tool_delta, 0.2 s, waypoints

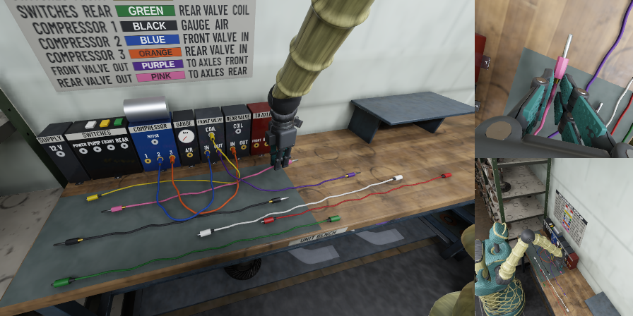R 144 434 523, 8 100 3, 33 1 -94, 13. Head -4 39. Camera 499, 0 62 78, 100 0 0

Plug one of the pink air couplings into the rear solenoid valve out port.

R488495455502499469494
